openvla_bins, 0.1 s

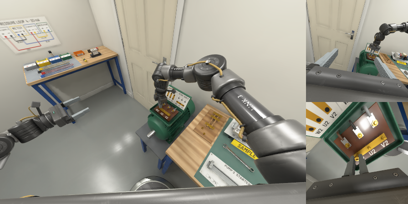R 52 26 753, 0 68 74, 33 70 -64, 12. L -366 12 525, 68 -49 55, 74 47 -49, 110. Camera 658, 0 -68 -74

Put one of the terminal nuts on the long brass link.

128 128 129 128 121 120 0 128 128 128 128 128 128 255
